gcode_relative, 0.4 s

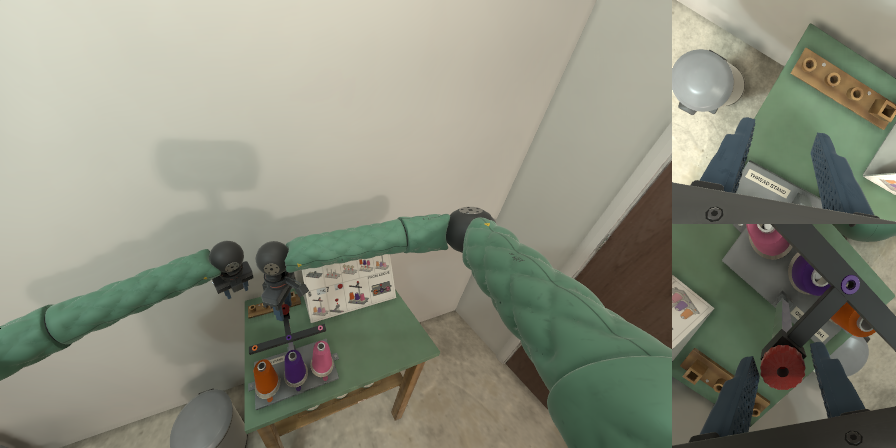R 600 143 290, 0 -1 -100, -95 31 0, 43. L 698 323 267, 23 16 -96, 57 -82 0, 47. Camera 155 2 885, 84 -3 -54, -4 -100 0

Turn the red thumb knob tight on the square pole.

T1 G91 G1 X0.2 Y0.1 Z-0.1 A-0.1 B0.1 C-0.3 S0.3
